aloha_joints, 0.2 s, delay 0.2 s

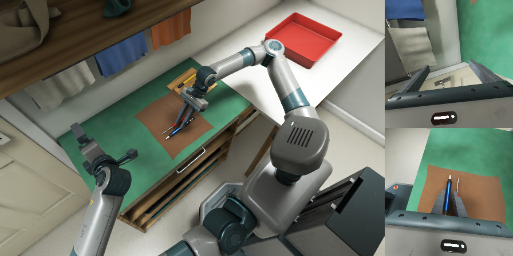R joints 101 33 -92 114 108 -53 -12, 529 38 45, 0 61 -79, 100 0 0, 24. L joints 134 79 -100 134 64 -71 -30, 580 400 251, 91 0 -42, -42 0 -91, 128. Torso joints 457. Base. Camera 84 365 903, 39 -35 -85, -67 -74 0
[2.335, 1.383, -1.745, 2.341, 1.126, -1.244, -0.530, 1.00, 1.767, 0.582, -1.602, 1.990, 1.876, -0.923, -0.209, 0.19, 0.457, 0.000, 0.000, 0.000]

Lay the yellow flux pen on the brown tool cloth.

[2.335, 1.383, -1.744, 2.341, 1.126, -1.244, -0.530, 1.00, 1.783, 0.616, -1.572, 1.820, 1.991, -1.108, -0.429, 0.19, 0.457, 0.000, 0.000, 0.000]
